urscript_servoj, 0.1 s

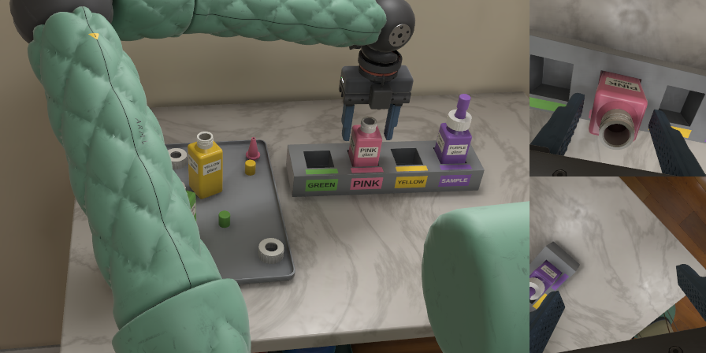R joints 118 46 -96 98 -69 101 -107, 760 -237 281, 0 0 -100, -34 -94 0, 110. L joints 122 34 -119 105 113 -75 73, 753 105 104, 0 0 -100, 20 -98 0, 64. Torso joints 503. Camera -261 214 829, 77 5 -64, 10 -99 4
servoj([2.0617, 0.8016, -1.6824, 1.7138, -1.2071, 1.7579, -1.8641]) # right
rq_move(0) # right
servoj([2.1281, 0.5849, -2.0753, 1.8264, 1.9749, -1.3060, 1.2669]) # left
rq_move(106) # left
set_torso([0.503])

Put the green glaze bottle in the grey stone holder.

servoj([2.0614, 0.8023, -1.6825, 1.7151, -1.2076, 1.7572, -1.8636]) # right
servoj([2.1543, 0.5873, -2.0492, 1.8102, 2.0056, -1.3509, 1.2370]) # left
